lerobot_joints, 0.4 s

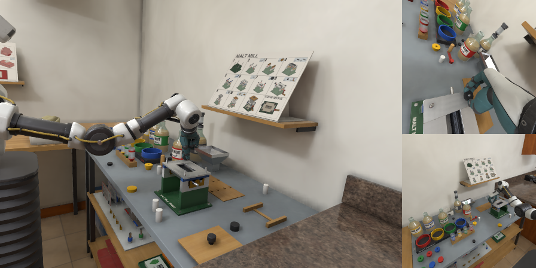R joints 75 13 51 38 -99 -49, 678 -272 152, 0 1 -100, 62 78 1, 11, tips -1 33 122, 22 55 125, 4 63 126, -10 43 56, -22 42 51. Torso joints 279. Base. Camera 147 -1114 471, 57 79 -22, 82 -57 8
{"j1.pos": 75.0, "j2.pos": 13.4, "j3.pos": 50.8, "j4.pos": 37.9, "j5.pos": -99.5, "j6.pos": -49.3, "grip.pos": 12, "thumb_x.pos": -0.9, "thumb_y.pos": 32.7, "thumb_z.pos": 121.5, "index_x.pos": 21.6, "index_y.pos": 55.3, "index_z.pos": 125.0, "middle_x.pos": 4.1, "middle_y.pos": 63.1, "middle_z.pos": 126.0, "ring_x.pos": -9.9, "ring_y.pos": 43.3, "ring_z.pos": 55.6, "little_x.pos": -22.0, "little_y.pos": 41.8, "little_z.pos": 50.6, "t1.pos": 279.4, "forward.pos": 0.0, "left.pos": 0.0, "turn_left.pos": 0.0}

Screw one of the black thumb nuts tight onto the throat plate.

{"j1.pos": 75.4, "j2.pos": 13.4, "j3.pos": 50.2, "j4.pos": 37.8, "j5.pos": -99.3, "j6.pos": -49.6, "grip.pos": 0, "thumb_x.pos": 18.6, "thumb_y.pos": 73.8, "thumb_z.pos": 102.0, "index_x.pos": 18.8, "index_y.pos": 34.0, "index_z.pos": 114.9, "middle_x.pos": 5.3, "middle_y.pos": 37.9, "middle_z.pos": 113.4, "ring_x.pos": -10.0, "ring_y.pos": 42.7, "ring_z.pos": 55.6, "little_x.pos": -21.4, "little_y.pos": 41.4, "little_z.pos": 51.0, "t1.pos": 279.4, "forward.pos": 0.1, "left.pos": 0.0, "turn_left.pos": 0.0}
